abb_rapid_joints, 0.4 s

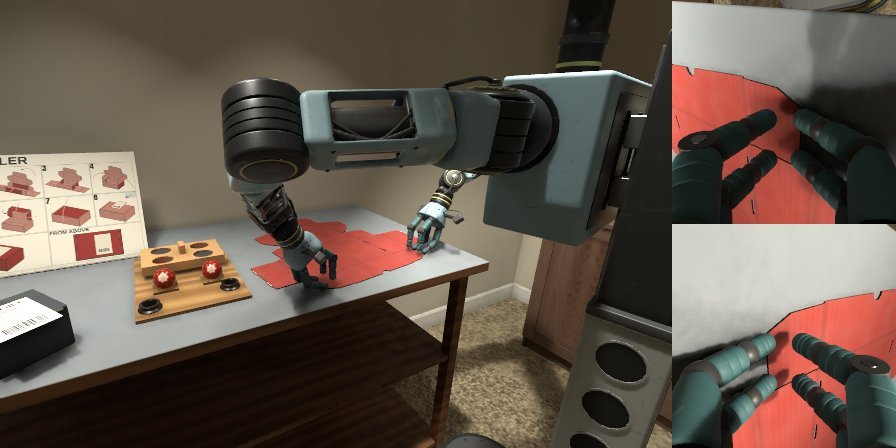R joints 92 60 -124 115 -72 32 129, 399 -123 21, 3 59 -81, 5 81 59, 12, tips 19 -14 131, 19 14 131, -19 14 131, -19 -14 131. L joints 94 67 -126 103 -53 45 96, 419 215 21, -3 -59 -81, 5 81 -59, 11, tips 19 14 131, 19 -13 131, -19 -13 131, -19 14 131. Torso joints 659. Base. Camera -147 684 385, 71 -64 -30, -66 -75 2
T_ROB_R: MoveAbsJ [92.1,59.6,-124.3,114.7,-72.1,31.6,128.8], vmax, fine, tool0;
T_ROB_R: g_MoveTo 11.6;
T_ROB_R: Set_thumb [18.6,-13.9,131.2];
T_ROB_R: Set_index [18.6,13.9,131.0];
T_ROB_R: Set_middle [-18.6,13.9,131.0];
T_ROB_R: Set_ring [-18.6,-14.0,131.0];
T_ROB_L: MoveAbsJ [94.3,66.8,-125.6,102.9,-52.6,45.2,96.4], vmax, fine, tool0;
T_ROB_L: g_MoveTo 11.3;
T_ROB_L: Set_thumb [18.6,14.1,131.2];
T_ROB_L: Set_index [18.6,-13.4,130.8];
T_ROB_L: Set_middle [-18.6,-13.4,130.8];
T_ROB_L: Set_ring [-18.6,13.6,130.8];
Set_torso [658.8];
Set_base [0.0,0.0,0.0];

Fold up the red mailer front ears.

T_ROB_R: MoveAbsJ [93.6,59.7,-124.1,116.0,-72.7,32.3,130.8], vmax, fine, tool0;
T_ROB_R: g_MoveTo 11.3;
T_ROB_R: Set_thumb [18.6,-13.7,131.2];
T_ROB_R: Set_index [18.6,13.9,131.4];
T_ROB_R: Set_middle [-18.6,13.9,131.4];
T_ROB_R: Set_ring [-18.6,-13.9,131.4];
T_ROB_L: MoveAbsJ [95.8,67.2,-125.5,104.5,-53.6,45.7,98.4], vmax, fine, tool0;
T_ROB_L: g_MoveTo 11.6;
T_ROB_L: Set_index [18.6,-14.0,131.3];
T_ROB_L: Set_middle [-18.6,-14.0,131.3];
T_ROB_L: Set_ring [-18.6,13.9,131.3];
Set_base [0.0,0.1,0.0];
